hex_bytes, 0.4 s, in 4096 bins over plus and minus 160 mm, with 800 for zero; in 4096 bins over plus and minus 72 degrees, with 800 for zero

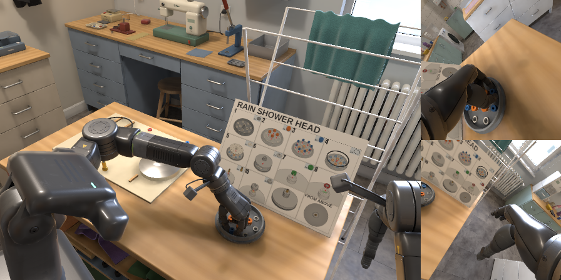R 330 494 372, 0 100 0, 55 0 84, 96, tips 15 -12 123, 21 106 124, 4 106 125, -13 107 122, -28 104 102. L 87 721 567, 1 100 0, -85 1 53, 4, tips 15 -32 124, 16 -59 125, 7 -44 69, -10 -41 61, -21 -40 56. Base. Camera 748, 2 58 81, 100 -3 0

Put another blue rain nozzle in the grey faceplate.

8008008008008008000008008008008008008008008008008008008008008008007FF80180C800800800FB17FE82380A7F67E480B800800800800800800800800800800800800
